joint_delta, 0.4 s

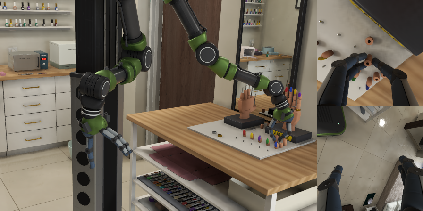R joints 86 -36 125 -10 -90 -86, 142 -371 141, 50 0 -87, 87 0 50, 126, tips 0 -75 146, 12 74 147, -12 74 147. L joints 21 25 47 17 -40 151, 597 402 37, -11 0 -99, 99 2 -11, 9, tips 0 12 146, 12 -15 146, -12 -12 147. Torso joints 816. Base. Camera 708 -1375 637, -36 89 -27, 92 38 4

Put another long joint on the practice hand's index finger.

R501500500500500499500 L512464591514452479491t500490496i500506498m500509497 B500500500
